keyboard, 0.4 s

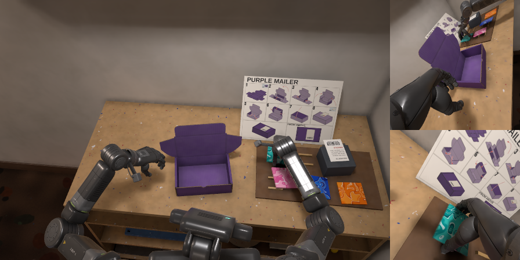R 302 1211 841, 0 100 2, 22 -2 98, 95, tips 15 -10 124, 21 99 125, 4 100 125, -12 100 122, -28 93 108. L -207 1069 678, 7 100 6, -79 9 -61, 37, tips 15 -21 125, 21 -72 125, 4 -73 125, -12 -73 122, -28 -75 109. Base. Camera 1241, -4 77 63, 100 5 0

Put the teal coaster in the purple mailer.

R> a3 r38 s5 q2 x15 L> x1
